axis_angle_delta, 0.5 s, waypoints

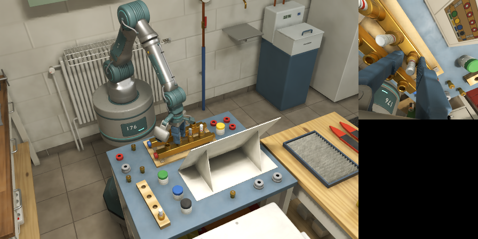R 482 117 953, 0 0 -100, 59 -81 0, 35. Base. Camera 1512 -313 1973, -72 31 -63, 43 90 -5

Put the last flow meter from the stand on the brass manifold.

position: 0.7 -0.9 7.0; rotation: 0.07 0.71 0.70 0.2
base: 0.1 -0.1 0.0
